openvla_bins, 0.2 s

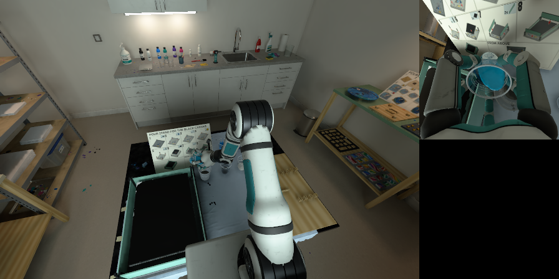R -71 125 1013, -63 17 76, 54 80 27, 61, tips 0 -38 146, 36 -11 146, 22 32 146, -23 31 146, -36 -11 146. Base. Camera 961, 0 -72 -70

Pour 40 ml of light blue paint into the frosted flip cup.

129 129 129 132 123 133 74 128 128 128 128 128 128 128 128 128 128 128 128 128 128 128 128 128 128
